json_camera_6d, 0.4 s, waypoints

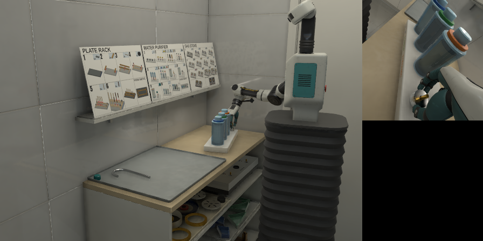R 342 34 2320, -1 97 23, -67 17 -72, 30, tips 16 25 124, 24 70 125, 6 71 125, -10 41 61, -21 40 55. Base. Camera 654, 0 -97 -24
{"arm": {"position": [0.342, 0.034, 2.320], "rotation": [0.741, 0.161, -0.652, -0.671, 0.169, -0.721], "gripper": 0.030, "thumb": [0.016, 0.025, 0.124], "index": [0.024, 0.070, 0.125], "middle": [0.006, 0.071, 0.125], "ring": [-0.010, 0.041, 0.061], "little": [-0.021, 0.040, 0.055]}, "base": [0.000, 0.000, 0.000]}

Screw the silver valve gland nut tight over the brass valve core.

{"arm": {"position": [0.342, 0.034, 2.321], "rotation": [0.365, 0.220, -0.904, -0.931, 0.083, -0.356], "gripper": 0.013, "thumb": [0.018, 0.054, 0.114], "index": [0.022, 0.057, 0.122], "middle": [0.005, 0.057, 0.121], "ring": [-0.010, 0.041, 0.057], "little": [-0.021, 0.041, 0.052]}, "base": [0.000, 0.000, 0.000]}
